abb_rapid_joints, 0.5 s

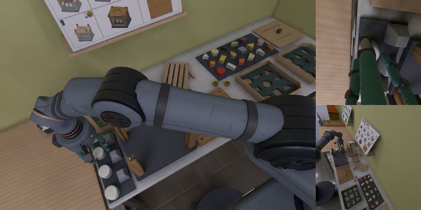R joints -15 -37 73 49 -18 68 -17, 520 431 40, -1 0 -100, 77 -64 0, 58. Torso joints 855. Base. Camera 192 273 670, 53 -19 -82, -46 -89 -9
MoveAbsJ [-14.7,-36.9,73.5,49.0,-18.4,68.2,-17.4], vmax, fine, tool0;
g_MoveTo 58.3;
Set_torso [855.3];
Set_base [0.0,0.0,0.0];

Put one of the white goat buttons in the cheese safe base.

MoveAbsJ [-14.5,-37.1,74.2,49.0,-18.0,67.2,-17.0], vmax, fine, tool0;
g_MoveTo 40.3;
